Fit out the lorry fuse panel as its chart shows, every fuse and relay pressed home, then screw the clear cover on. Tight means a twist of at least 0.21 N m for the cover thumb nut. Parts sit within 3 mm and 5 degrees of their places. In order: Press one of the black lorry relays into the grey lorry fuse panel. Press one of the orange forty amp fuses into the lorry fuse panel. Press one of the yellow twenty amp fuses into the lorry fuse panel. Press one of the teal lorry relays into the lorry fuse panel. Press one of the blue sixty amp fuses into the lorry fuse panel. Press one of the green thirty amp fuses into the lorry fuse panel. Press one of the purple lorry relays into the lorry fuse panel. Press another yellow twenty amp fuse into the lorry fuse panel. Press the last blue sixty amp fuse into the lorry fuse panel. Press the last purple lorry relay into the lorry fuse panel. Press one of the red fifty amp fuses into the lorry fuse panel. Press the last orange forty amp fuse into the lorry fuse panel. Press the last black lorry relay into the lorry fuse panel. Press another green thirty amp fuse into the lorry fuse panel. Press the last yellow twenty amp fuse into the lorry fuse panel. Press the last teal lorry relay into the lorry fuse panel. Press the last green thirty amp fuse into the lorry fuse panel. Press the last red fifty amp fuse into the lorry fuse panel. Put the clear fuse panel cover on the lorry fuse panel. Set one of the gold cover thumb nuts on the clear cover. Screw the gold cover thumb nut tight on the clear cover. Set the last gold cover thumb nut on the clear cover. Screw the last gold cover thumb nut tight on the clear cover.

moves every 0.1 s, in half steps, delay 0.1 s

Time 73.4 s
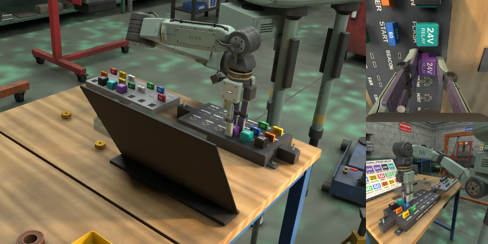C528 R542642514500600500436500423027e474594573

hold
hold
R500496500500500498512
hold
hold
hold
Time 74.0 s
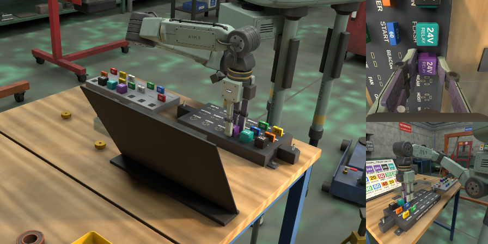C528 R542642514500600500436500423039e474594573

hold
hold
R500492500
R500478500
R487464511
R465456535
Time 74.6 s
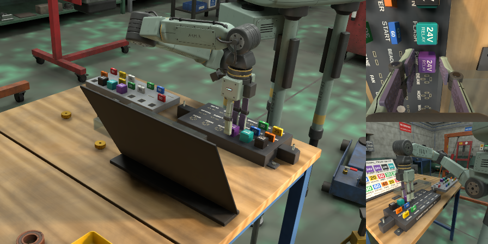C528 R541639514501600500437500423039e474593574

R445462555e472494571
R432480571e466506588
R423492577502500502482e461522598
R423500577e465532598
R421502580e476518615
